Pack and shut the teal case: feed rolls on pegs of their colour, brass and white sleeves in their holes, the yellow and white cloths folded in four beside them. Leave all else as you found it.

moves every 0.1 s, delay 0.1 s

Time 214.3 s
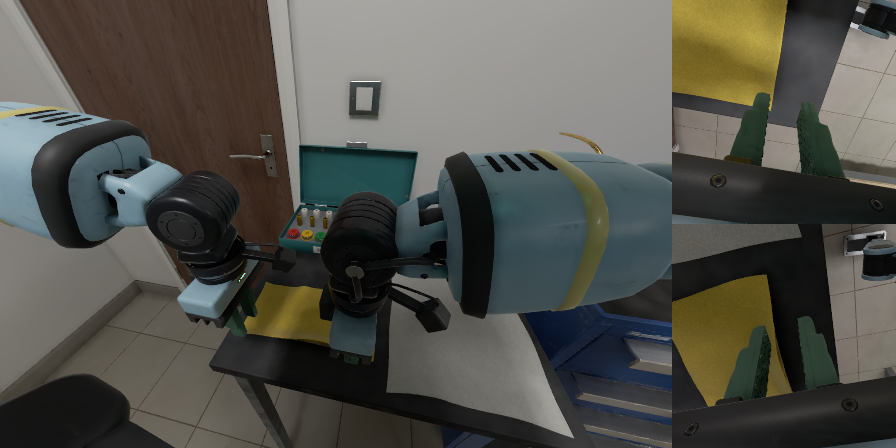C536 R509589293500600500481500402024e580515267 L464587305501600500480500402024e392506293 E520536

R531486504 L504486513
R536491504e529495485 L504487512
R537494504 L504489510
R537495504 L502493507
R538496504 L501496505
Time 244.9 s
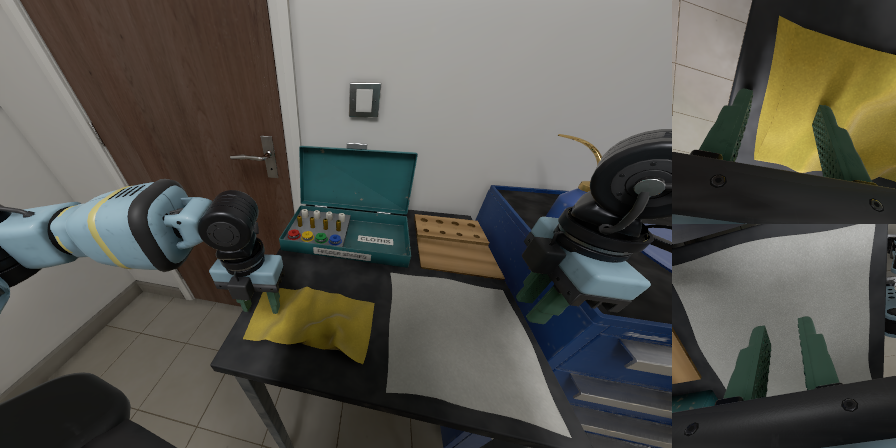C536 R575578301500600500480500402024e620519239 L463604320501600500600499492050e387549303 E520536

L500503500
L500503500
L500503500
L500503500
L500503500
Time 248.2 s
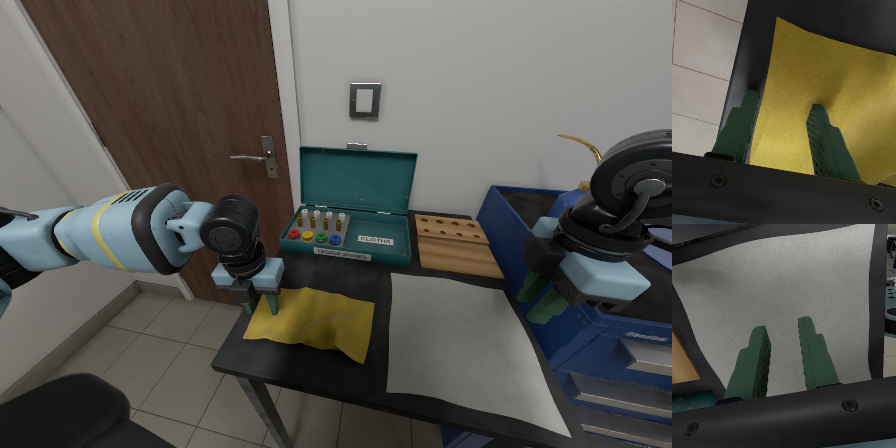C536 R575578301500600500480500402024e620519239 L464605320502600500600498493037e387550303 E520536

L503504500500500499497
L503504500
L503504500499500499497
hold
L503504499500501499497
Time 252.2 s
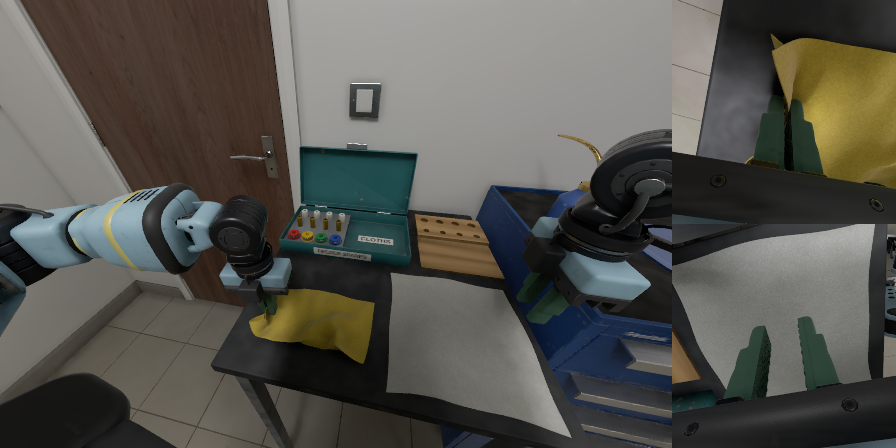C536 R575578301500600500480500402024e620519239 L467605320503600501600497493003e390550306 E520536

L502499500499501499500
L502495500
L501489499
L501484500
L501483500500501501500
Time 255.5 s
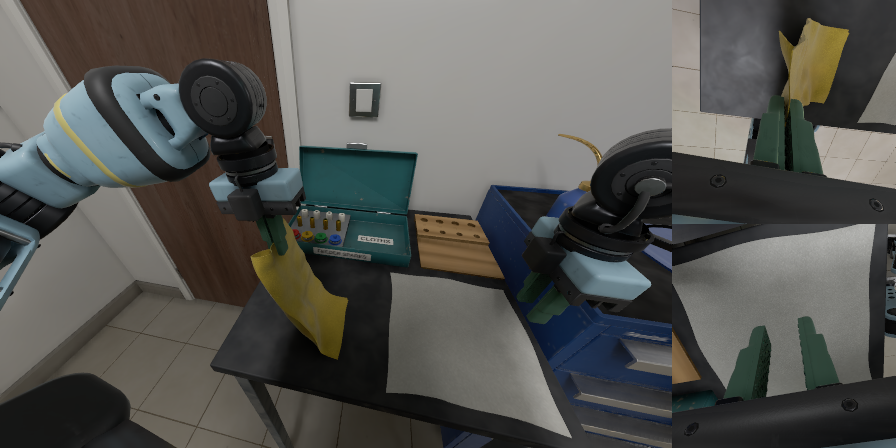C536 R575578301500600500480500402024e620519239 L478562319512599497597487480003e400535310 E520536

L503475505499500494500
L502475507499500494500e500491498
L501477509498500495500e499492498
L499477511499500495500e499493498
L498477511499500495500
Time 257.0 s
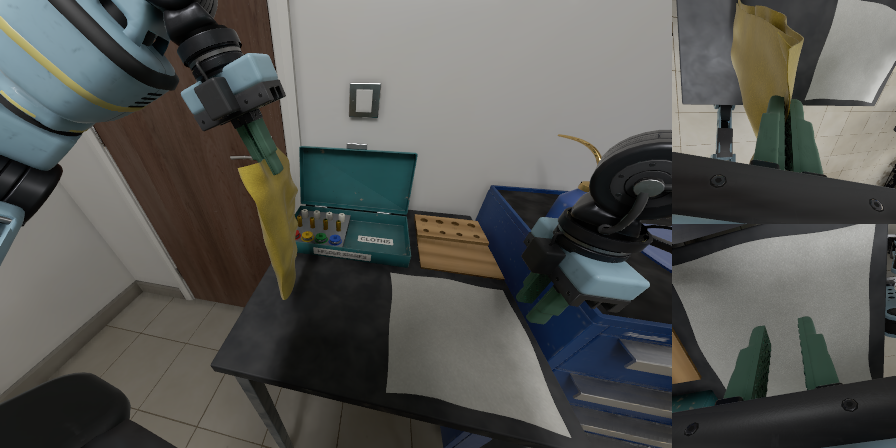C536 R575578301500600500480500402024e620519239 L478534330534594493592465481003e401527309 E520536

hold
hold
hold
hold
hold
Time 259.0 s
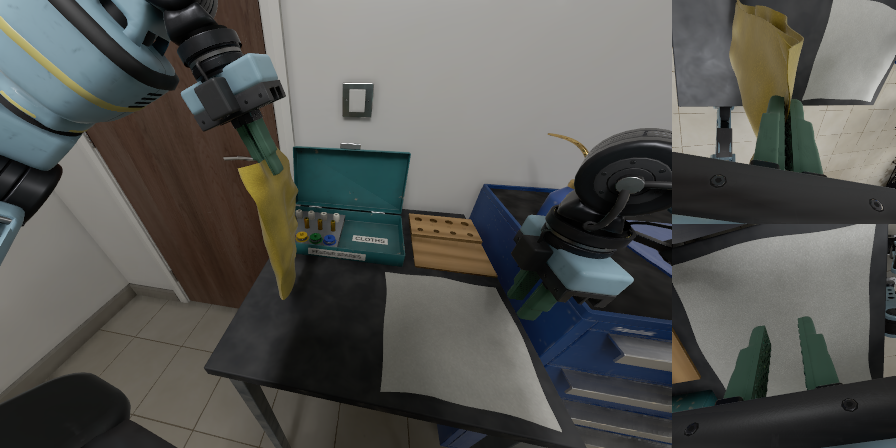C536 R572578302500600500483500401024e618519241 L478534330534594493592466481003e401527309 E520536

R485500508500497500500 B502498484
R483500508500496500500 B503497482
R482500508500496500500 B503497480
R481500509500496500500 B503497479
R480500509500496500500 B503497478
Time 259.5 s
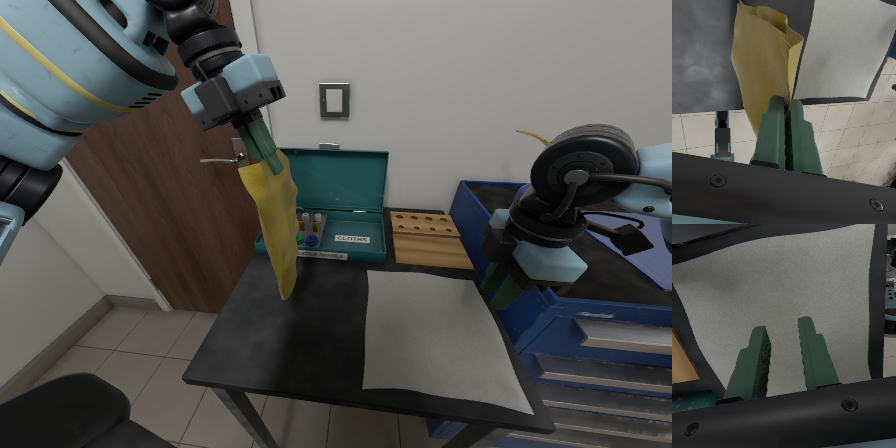C536 R563578307500600500490500401024e612519248 L478534330534594493592466481003e400527309 E520536

R478500509500495500500 B503497477
R478501509500495500500e484498513 B503497477
R478500509501496500500e484497512 B503497477
R478499508501496500500e484498512 B503497477
R478500507500495500500e484500512 B503497477
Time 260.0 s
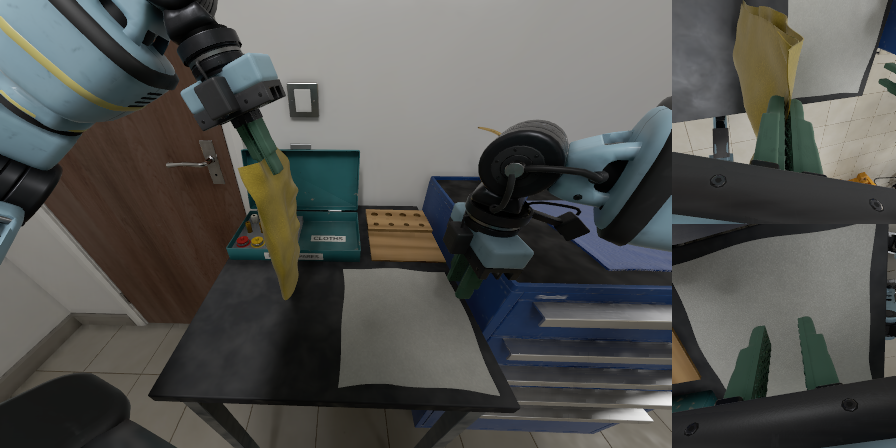C536 R551578312500600500498500400024e604518256 L478534330534594493592465481003e400527308 E520536

R479501506500495500500e484500511 B503497478
R480500506500496500500 B503497479
R482499506500497500500 B502497481
R483500505500497500500 B502497483
R485500503500497500500 B502498484
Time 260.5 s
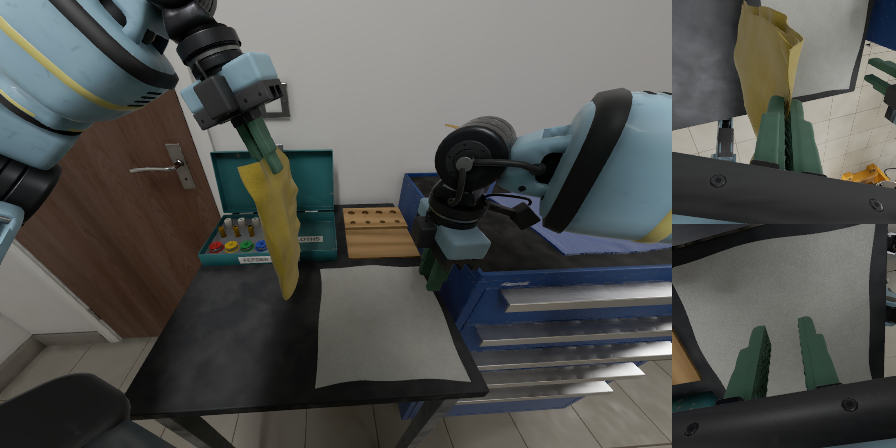C536 R540578315500600500505500400024e595518261 L478534330534594493592465481003e400527309 E520536

R487500503500497500500 B502499486
R489500503500498500500 B501499489
R491500502500498500500 B501499492
R495500500 B501499495
R498501500 B501499497
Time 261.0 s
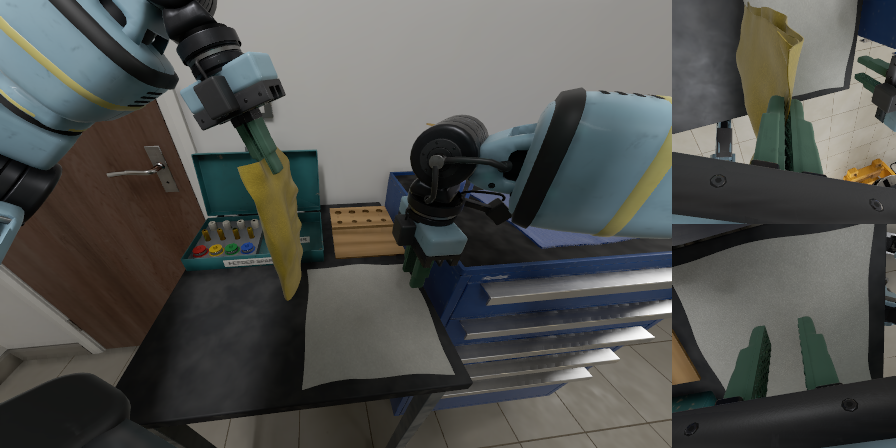C536 R534578316500600500510500401024e590518264 L478534330534594493592465481003e401527309 E520536

R499501501
hold
hold
hold
hold
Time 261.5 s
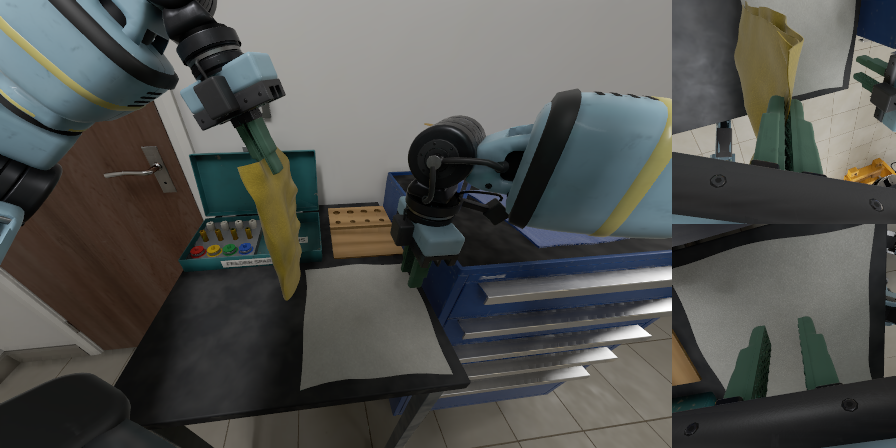C536 R534578316500600500510500401024e590518264 L478534330534594493592465481003e401527309 E520536

hold
hold
hold
hold
hold
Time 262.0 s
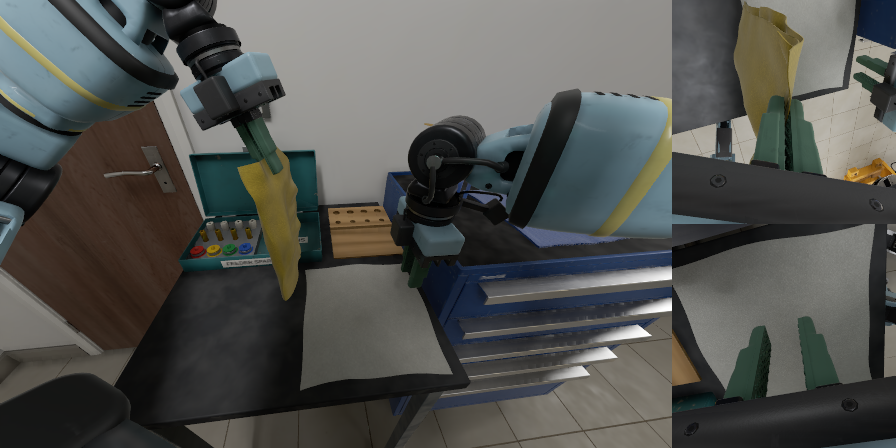C536 R534578316500600500510500400024e590518264 L478534330534594493592465481003e401527309 E520536

hold
hold
hold
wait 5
L499500502
L497499505500499500500
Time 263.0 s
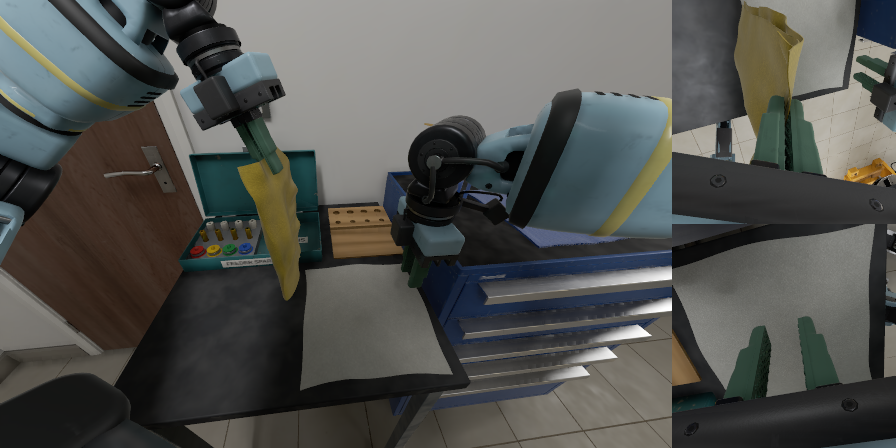C536 R534578316500600500510500400024e590518264 L478534331534594493592465481003e401527309 E520536

L493499510500497500500
L490498514500496500500
L487498518500496500500
L486498520501496500500
L486498521501495500500
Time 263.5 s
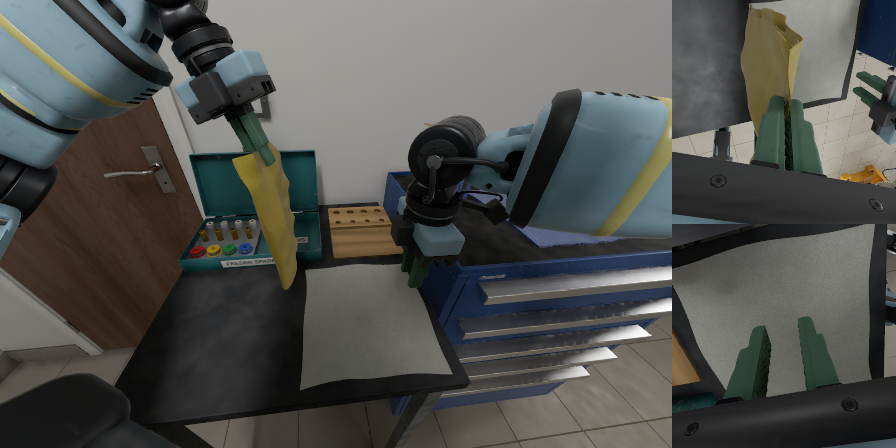C536 R534578316500600500510500400024e590518264 L473533338534594495593465487003e400527309 E520536

L486498521500495500500
L486497521500495500500
L487498521500495501500e499492497
L487499521500495501500e498491496
L487500521501495500500e498494497
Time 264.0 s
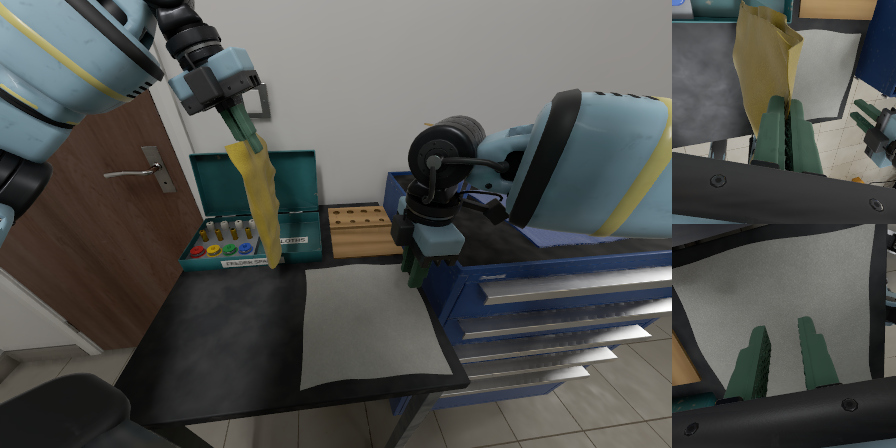C536 R534578316500600500510500400024e590518264 L465532350534594498594466496003e400525308 E520536

L488501522501495500500
L488502523500495500500
L489503523500496500500
L489504523500496500500
L490504523501496500500
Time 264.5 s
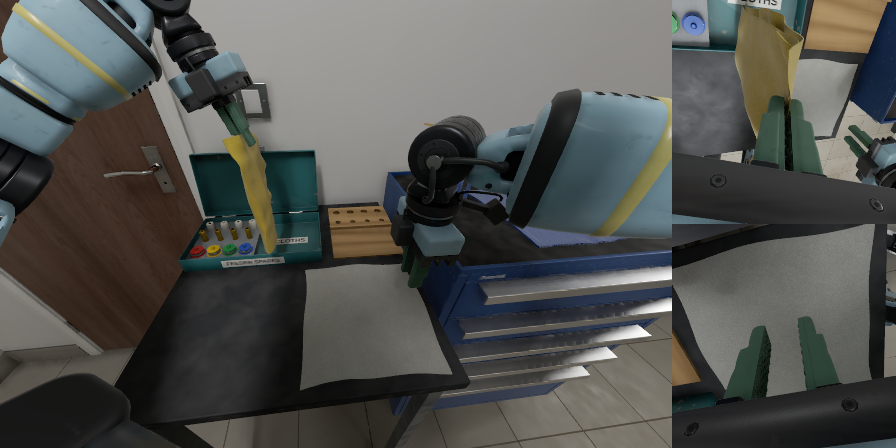C536 R534578316500600500510500400024e590518264 L459533360534594501594466503003e401524308 E520536

L491504522501496500500
L491504520500497500500
L492503518500497500500
L494502513
L496501507
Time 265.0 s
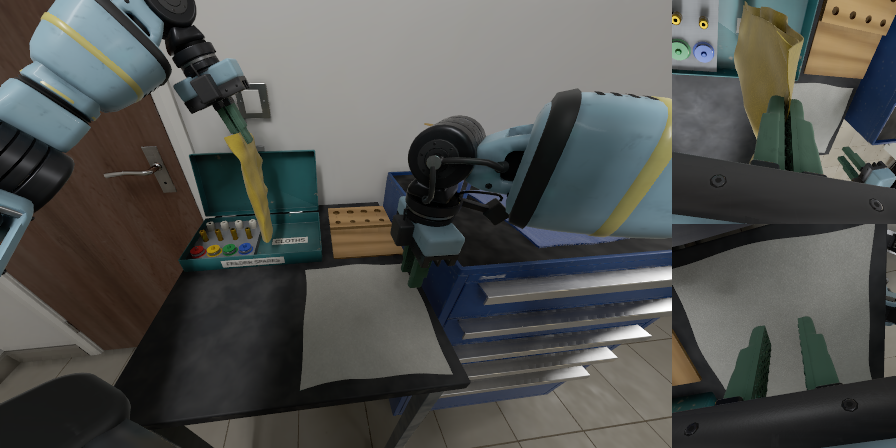C536 R534578316500600500510500400024e590518264 L454535371534594503593465509003e406524310 E520536

L498501503
L500501501500499500500
hold
hold
hold
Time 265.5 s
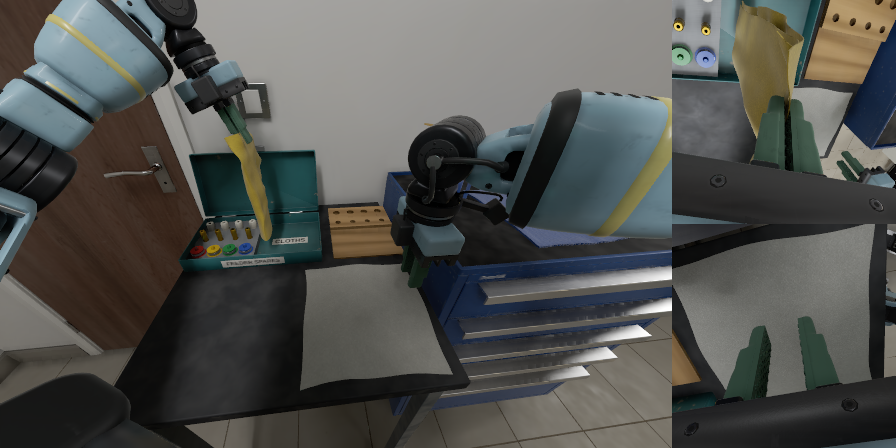C536 R534578316500600500510500400024e590518264 L454535372534594503593466510003e407524311 E520536

hold
hold
hold
hold
hold
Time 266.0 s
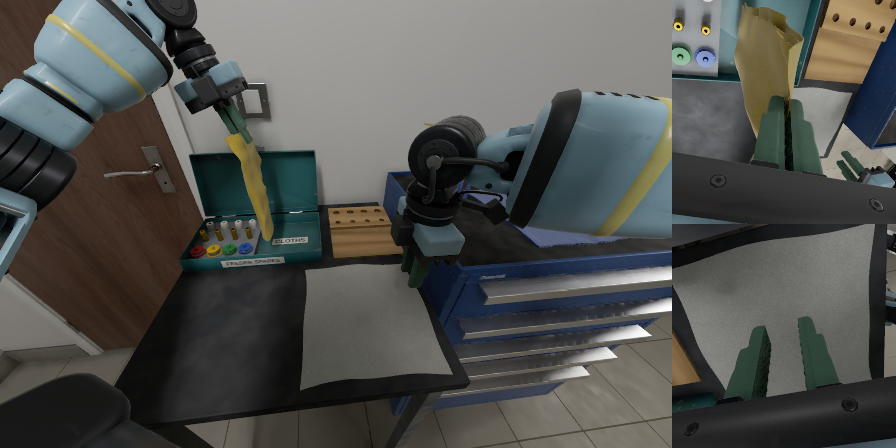C536 R534578316500600500510500400024e590518264 L454535372534594503593466510003e406524311 E520536

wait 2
L499501500
L498503500
L497508500
L496511500
L494514500
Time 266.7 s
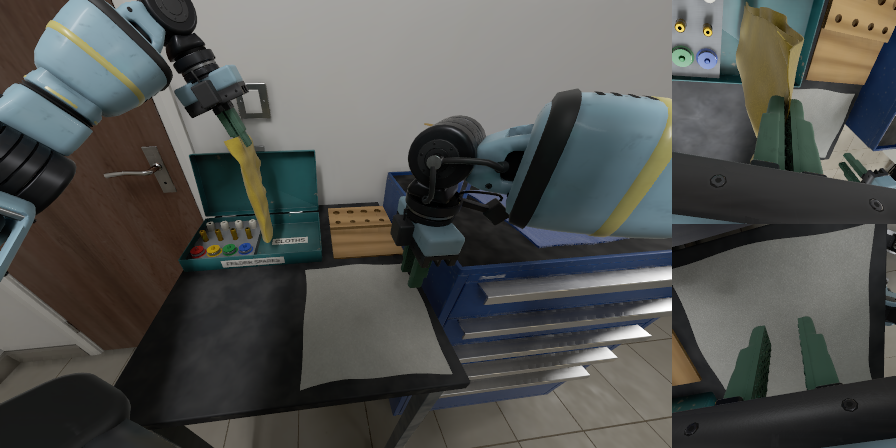C536 R534578316500600500510500400024e590518264 L453538372534594503593466510003e404526310 E520536

L495515500
L499517500
L504516501e495505499
L509514501
L513510502
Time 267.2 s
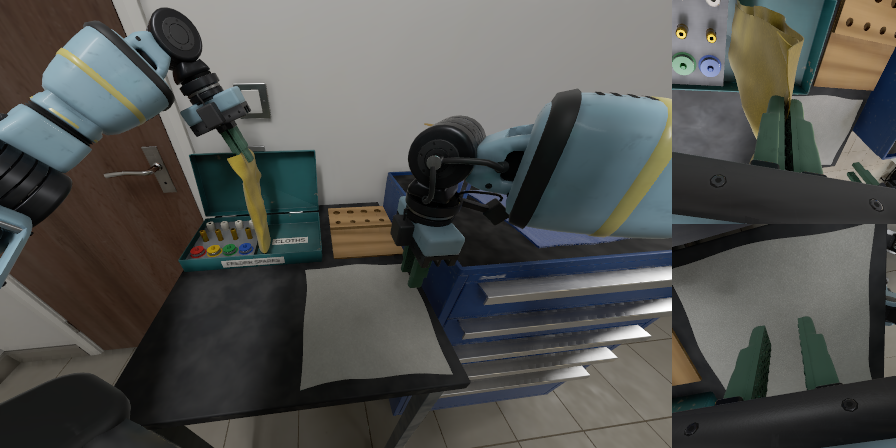C536 R534578317500600500510500400024e590518264 L453547373534594503593466510003e401530310 E520536

L515510501
L515510501
L514511501
L514510502
L514511502
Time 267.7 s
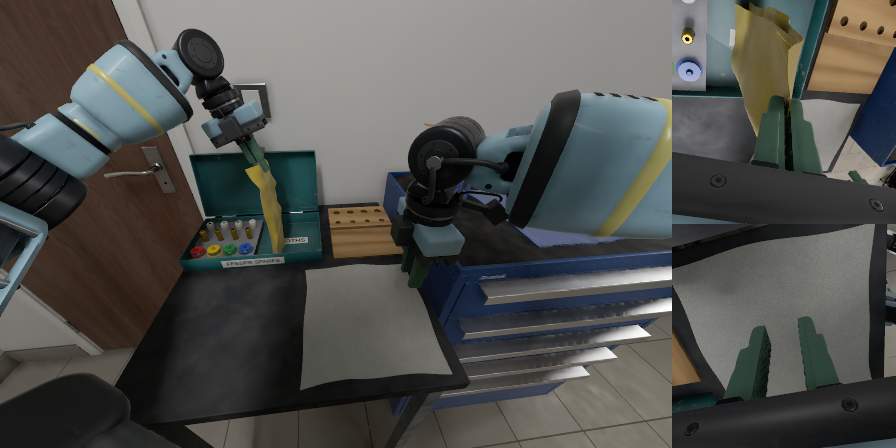C536 R534578317500600500510500400024e590518264 L461552374534594503593466509003e404532312 E520536

L514512501
L513512501
L513511501
L513511501
L513512501
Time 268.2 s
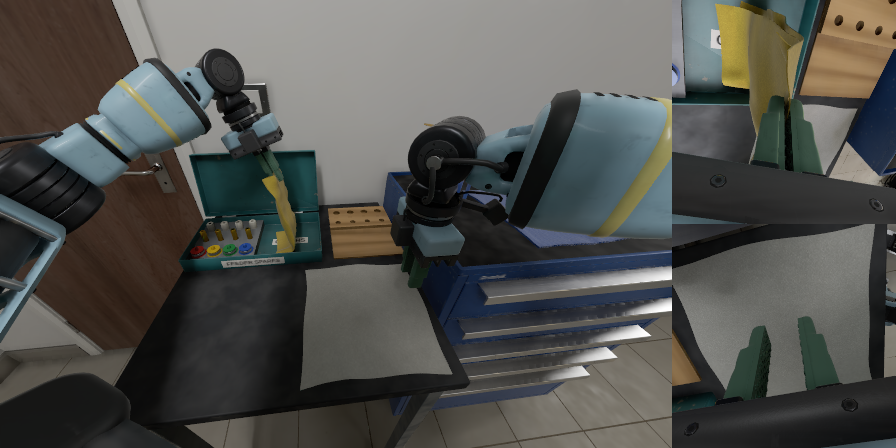C536 R534578317500600500510500400024e590518264 L468559374534594503593466510003e407535314 E520536

L513512502
L513513502
L513513501
L512512501
L512512501
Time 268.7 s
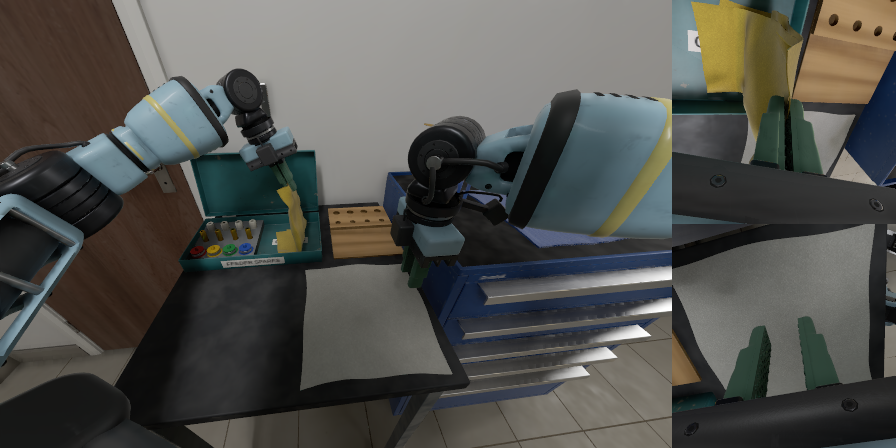C536 R534578317500600500510500400024e590518264 L475565375534594504594466509003e411538315 E520536

L512513501e505502502
L512513501
L512512501
L511512501
L509510501
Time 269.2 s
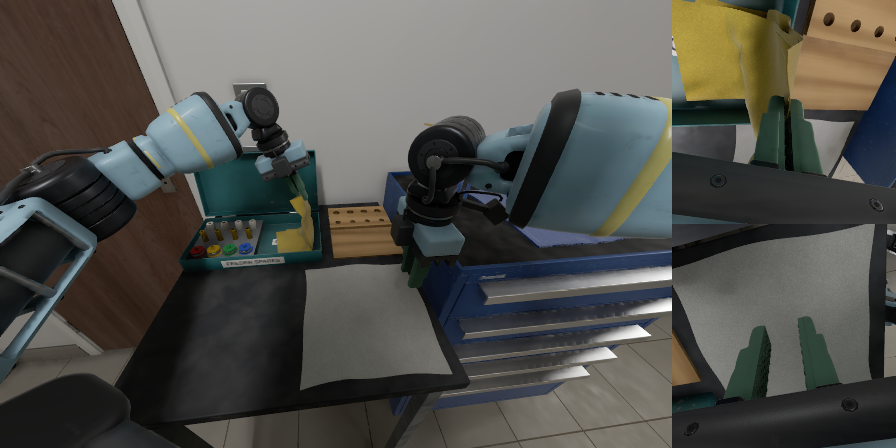C536 R534578316500600500510500400024e590518264 L481572376534594503594466509003e413539316 E520536

L506507501
L504504501
L502502500
hold
hold
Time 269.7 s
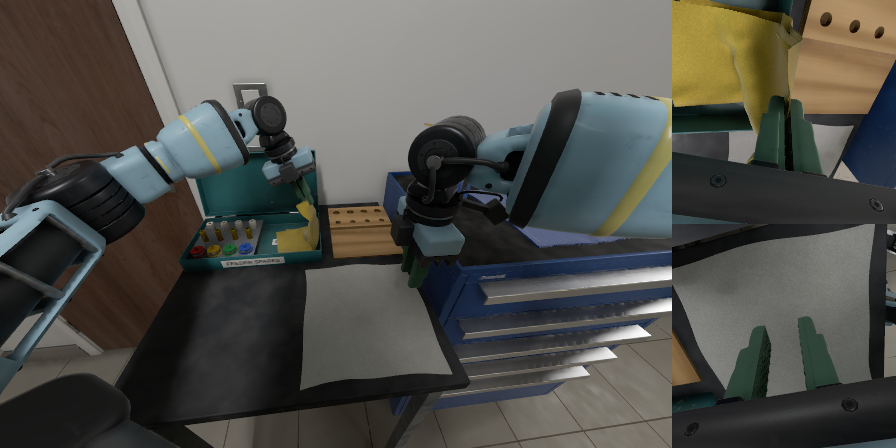C536 R534578316500600500510500400024e590518264 L484574376534594504593466509003e415541317 E520536

hold
L498500500
L495501500
L492502499
L489503498
L486504498
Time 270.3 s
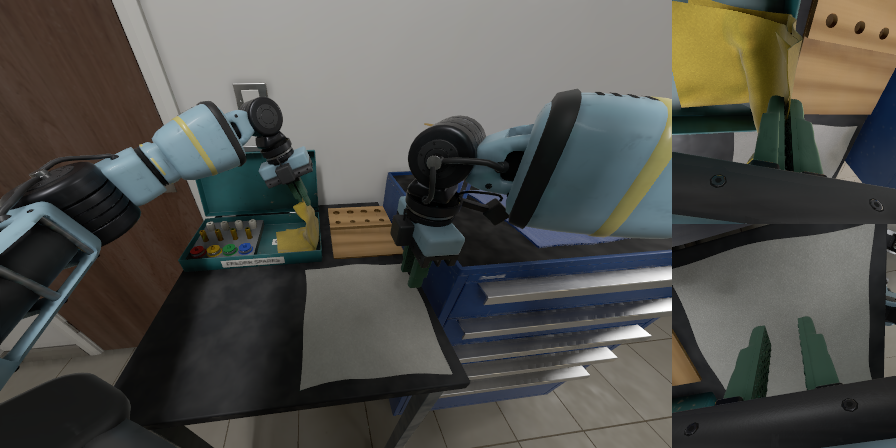C536 R534578316500600500510500400024e590518264 L480575375534594504593466509003e412541316 E520536

L484505498
L483506498
L484507498
L485508498
L486510498
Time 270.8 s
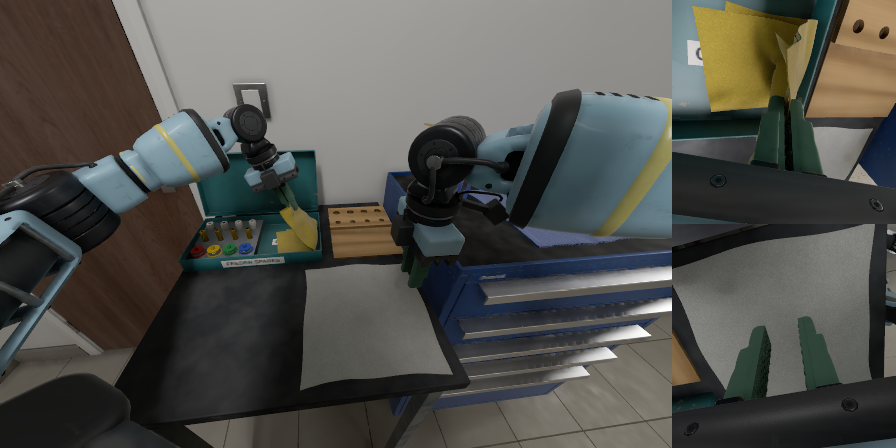C536 R534578316500600500510500400024e590518264 L472579374534594504593466509003e405544314 E520536

L487511498
L487512499
L488512499
L488513499e490503495
L489513499e491501496
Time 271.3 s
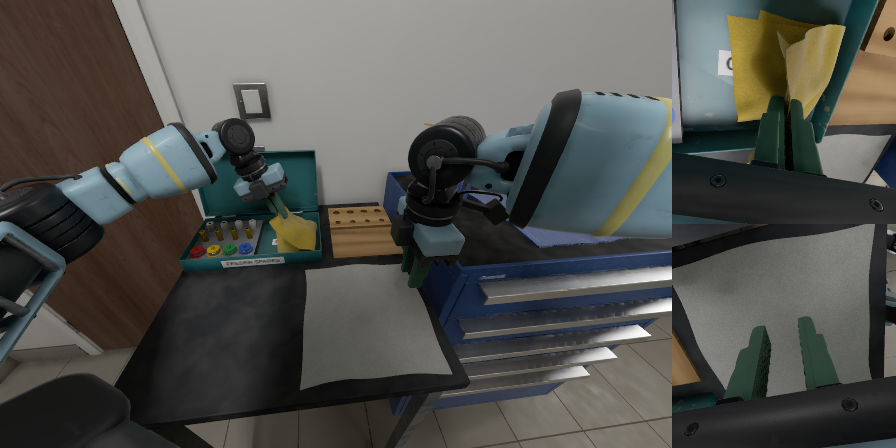C536 R534578316500600500510500400024e590518264 L466584374534594503593466509003e400546312 E520536

L490514499
L492515498
L493515499
L495516500
L496517500
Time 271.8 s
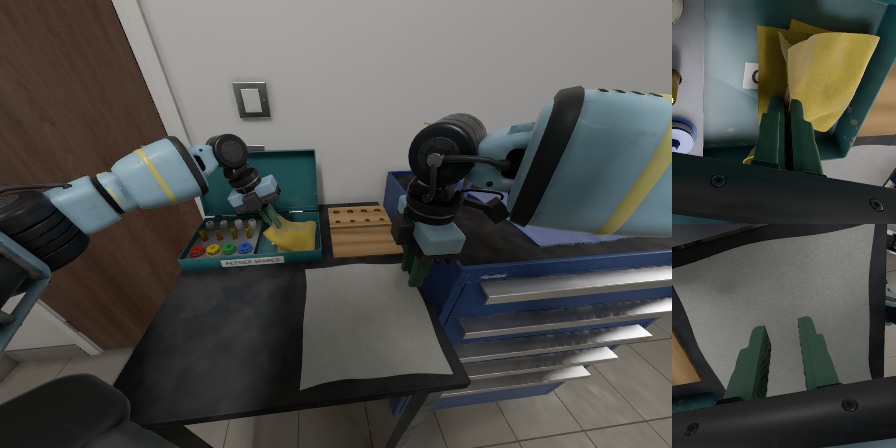C536 R534577316500600500510500400024e590518264 L461593373534594503593466509003e396549309 E520536

L498516500
L499513500
L500509500
L500505500
hold
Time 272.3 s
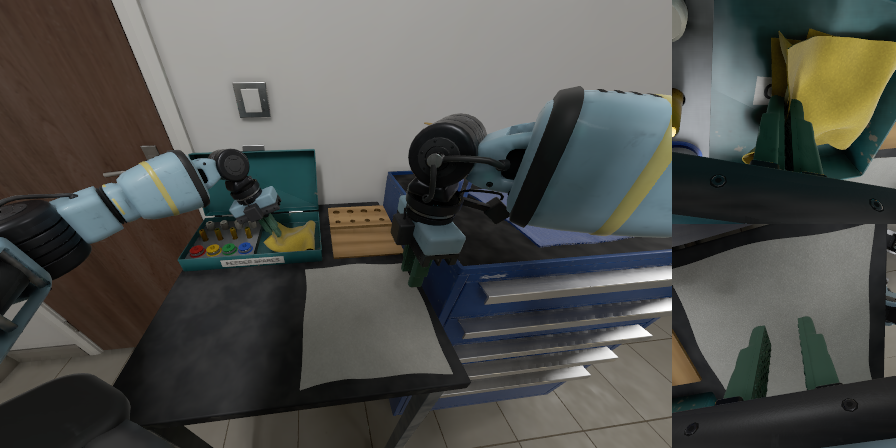C536 R534577316500600500510500400024e590518264 L460599373534594504593466509003e395551309 E520536

L499501500
hold
hold
L501500500
L502501500
L504501500
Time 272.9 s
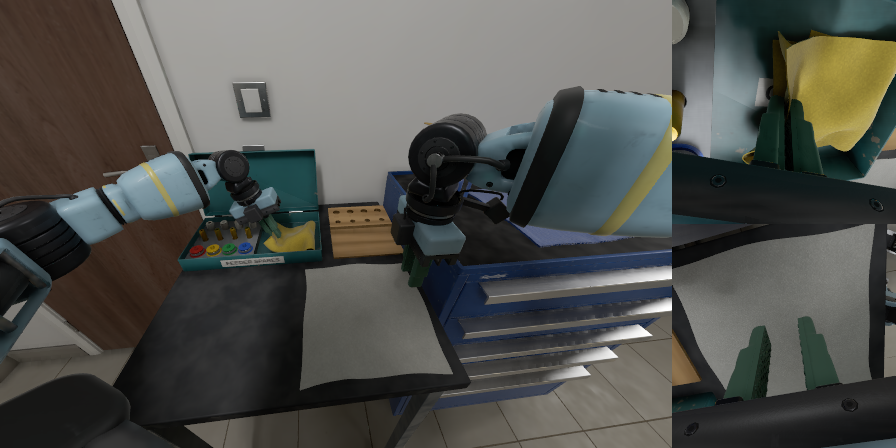C536 R534577316500600500510500400024e590518264 L460599373534594504593466509003e395551309 E520536

L505501500
L505501500
L505501500
L504501500
L503501500
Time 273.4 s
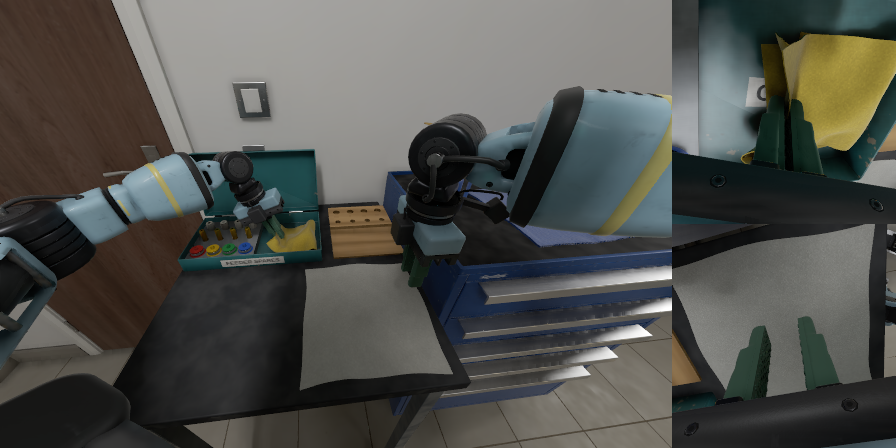C536 R534577316500600500510500400024e590518264 L463600373534594504594466509003e397552310 E520536

hold
hold
hold
L500500500500499500522
hold
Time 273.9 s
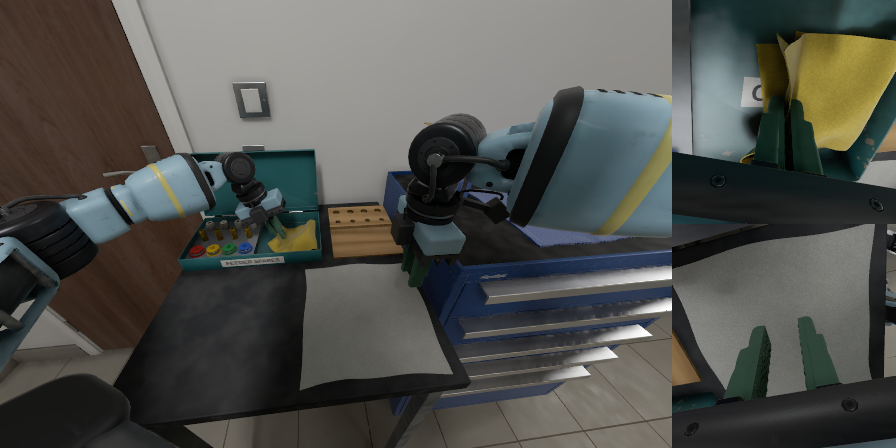C536 R534577316500600500510500400024e590518264 L463600373534594504593466510010e397552310 E520536

L500500500500500500500
hold
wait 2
L498499500
L495499500
L490498499
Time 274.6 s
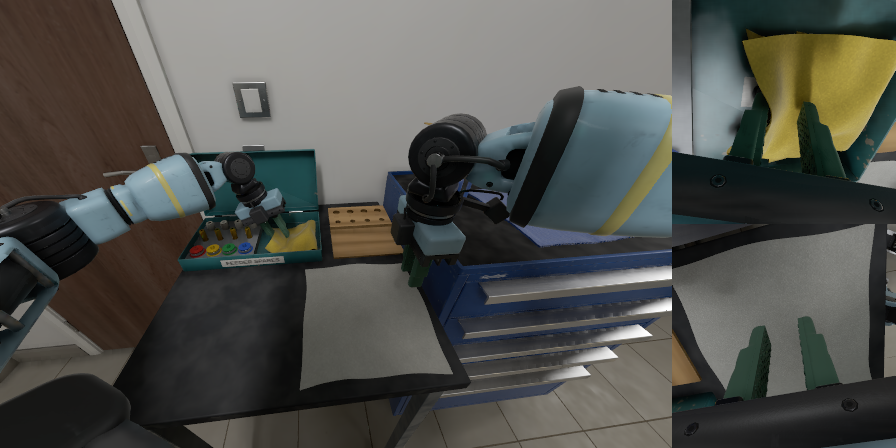C536 R534577316500600500510500400024e590518264 L463600373534594504593466510025e397552310 E520536

L487497499
L485493499
L486488498
L490483498
L494480499
